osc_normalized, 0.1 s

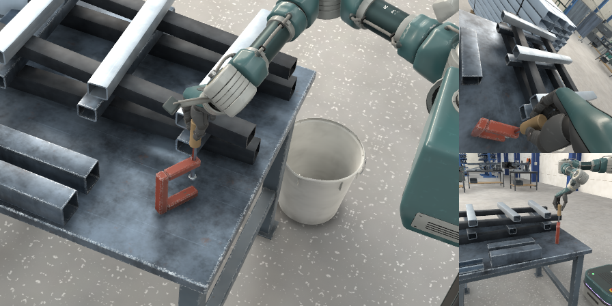R 529 -70 870, 0 0 -100, 69 -72 0, 15, tips 17 34 123, 20 64 125, 4 65 125, -12 61 122, -28 62 109. Camera 158 906 1923, 20 -66 -73, -92 -37 9

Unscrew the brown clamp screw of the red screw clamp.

[0.003, 0.001, -0.004, -0.001, 0.002, 0.299, 0.99, -0.003, 0.000, -0.006, 0.000, 0.000, 0.000, 0.000, 0.000, 0.000, 0.000, 0.000, 0.000, 0.000, 0.000, 0.000]
